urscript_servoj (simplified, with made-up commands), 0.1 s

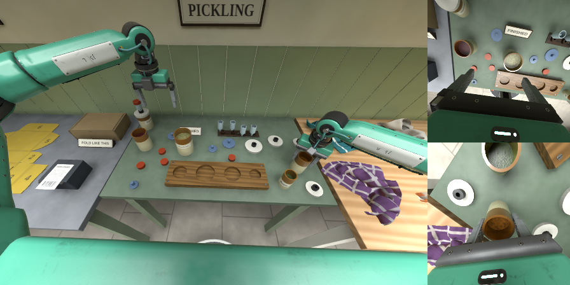R joints 75 69 -85 113 -99 84 77, 510 -377 70, 0 0 -100, 55 84 0, 61. L joints 105 43 -93 95 -78 97 -128, 611 231 279, 0 0 -100, 0 -100 0, 110. Torso joints 602. Base. Camera 134 2 591, 67 2 -74, 3 -100 0
right: servoj([1.3131, 1.2065, -1.4848, 1.9659, -1.7203, 1.4583, 1.3423])
right: rq_move(114)
left: servoj([1.8377, 0.7517, -1.6196, 1.6525, -1.3664, 1.6871, -2.2334])
left: rq_move(0)
set_torso([0.602])
set_base([0.000, 0.000, 0.0000])

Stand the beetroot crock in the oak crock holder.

right: servoj([1.3128, 1.2072, -1.4845, 1.9657, -1.7195, 1.4576, 1.3414])
right: rq_move(137)
set_base([0.000, 0.000, 0.0003])
